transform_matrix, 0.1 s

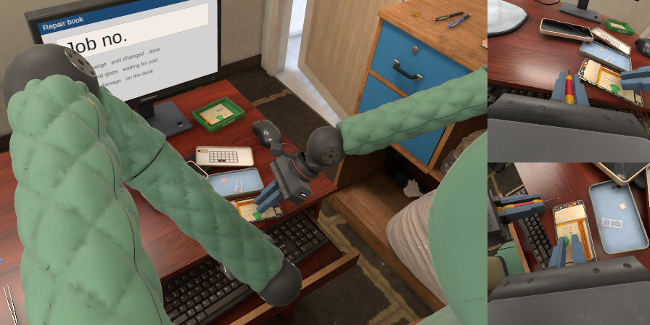R 607 -194 30, 19 64 -74, 96 -28 0, 13. L 583 -78 19, 92 2 -40, 2 -100 0, 13. Base. Camera 95 211 824, 58 -40 -71, -53 -85 4
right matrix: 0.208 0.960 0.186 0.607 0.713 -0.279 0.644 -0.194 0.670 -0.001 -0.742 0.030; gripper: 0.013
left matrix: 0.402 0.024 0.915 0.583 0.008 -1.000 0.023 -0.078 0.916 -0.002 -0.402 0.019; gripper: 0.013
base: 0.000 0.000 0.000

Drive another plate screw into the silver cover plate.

right matrix: 0.208 0.960 0.186 0.607 0.712 -0.279 0.644 -0.194 0.670 -0.001 -0.742 0.030
left matrix: 0.402 0.024 0.915 0.582 0.008 -1.000 0.023 -0.078 0.916 -0.002 -0.402 0.019; gripper: 0.000
